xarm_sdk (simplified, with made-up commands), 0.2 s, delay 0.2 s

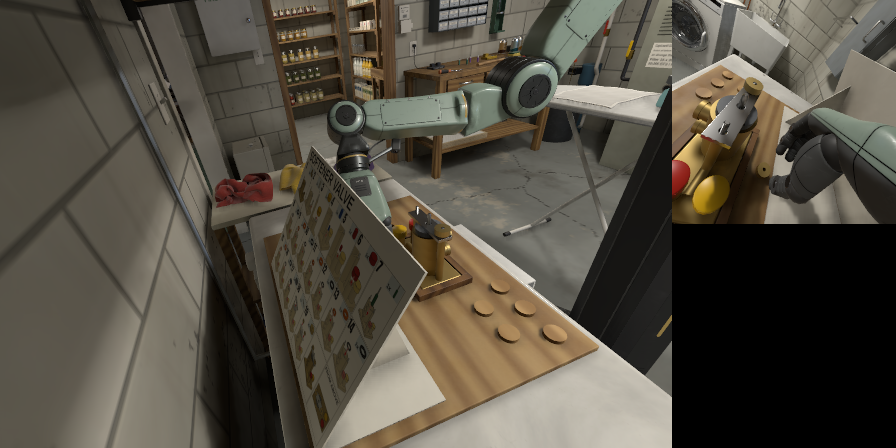R 564 280 87, -1 3 -100, -31 95 3, 34, tips 19 29 149, 31 82 150, 8 82 150, -13 49 79. Base. Camera 499 752 476, 24 -80 -55, -97 -20 -13
arm.set_servo_cartesian([563.9, 279.5, 86.7, 178.4, -0.2, -162.0])
arm.set_gripper_position(250)
arm.move_thumb(19.1, 29.2, 148.9)
arm.move_index(30.7, 82.1, 149.7)
arm.move_middle(8.3, 82.4, 149.7)
arm.move_ring(-13.3, 48.6, 79.2)
base.move(0.0, 0.0, 0.0)

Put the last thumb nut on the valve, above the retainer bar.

arm.set_servo_cartesian([565.3, 279.4, 84.7, 178.6, 0.2, -160.4])
arm.move_thumb(19.4, 29.4, 148.7)
arm.move_index(30.5, 82.7, 149.7)
arm.move_ring(-13.3, 48.7, 78.8)
base.move(0.1, 0.0, 0.0)
